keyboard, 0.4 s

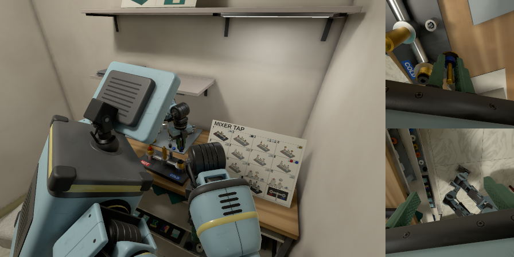R 33 470 313, 0 100 0, -30 0 -95, 110. L -54 573 786, 1 100 1, 85 -1 53, 17. Base. Camera 687, 1 51 86, 100 -1 0

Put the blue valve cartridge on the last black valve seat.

L> r13 s61 x7
